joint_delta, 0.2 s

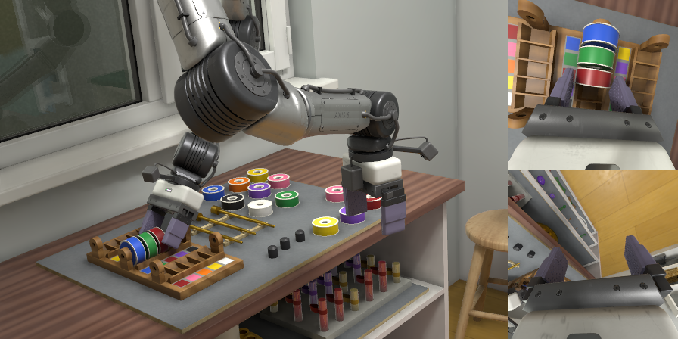R joints 23 29 -74 95 31 -76 26, 329 -118 147, 0 0 -100, 64 -77 1, 94. L joints -7 23 -91 83 27 -28 -53, -95 -12 61, -33 -55 -76, -86 51 0, 60. Torso joints 697. Camera 453 -1286 628, -25 92 -31, 97 23 -10

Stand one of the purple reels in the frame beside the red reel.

L492525513554474464515500
